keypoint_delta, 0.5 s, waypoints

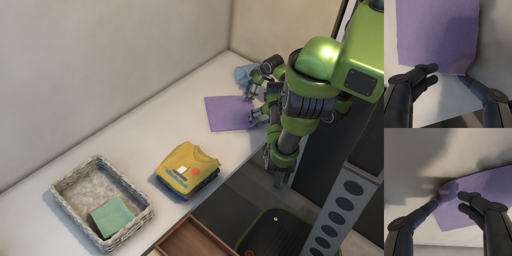R 293 1185 1393, -35 93 -13, 7 -11 -99, 33, tips 0 -25 146, 12 25 147, -12 24 147. L 309 1187 1201, -49 85 18, 87 48 6, 33, tips 0 25 146, 12 -25 147, -12 -24 147. Base. Camera 2050, 1 72 70, 100 -1 0

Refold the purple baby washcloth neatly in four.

R487458498526508507526507498t500499500i500500500m500500500 L484453496524506501512513485t500500500i500500500m500499500 B500500500
